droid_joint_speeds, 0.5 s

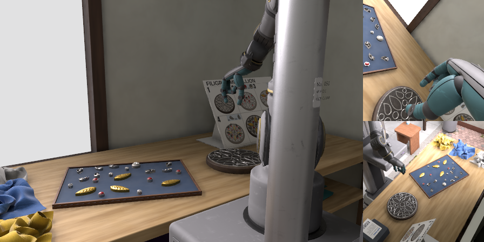R joints 47 -3 6 111 36 51 -66, 409 -193 236, 0 0 -100, 99 11 0, 25, tips 13 12 104, 13 62 105, 5 37 62. Torso joints 505. Base. Camera -282 471 373, 80 -56 -21, -57 -82 0

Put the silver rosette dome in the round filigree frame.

[-0.33, 0.39, 0.24, -0.04, -0.05, -0.52, 0.19, 0.71, 0.000, -0.011, 0.001, -0.001, 0.022, 0.004, 0.000, 0.000, 0.002, 0.000, 0.000, 0.000, 0.000]
